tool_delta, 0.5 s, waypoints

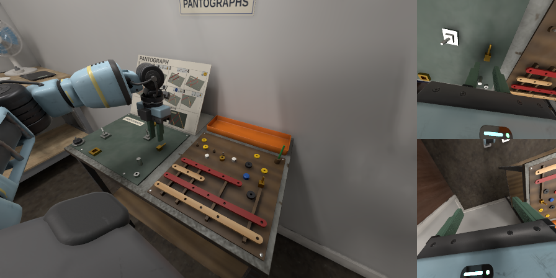R 302 187 5, 0 100 0, -83 0 57, 110. L -193 348 446, -8 99 -15, 86 -1 -51, 30. Base. Head 34 39. Camera 415, 0 63 78, 100 0 0

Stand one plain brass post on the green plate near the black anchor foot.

R500500500 L508500514500465500500 B500500500
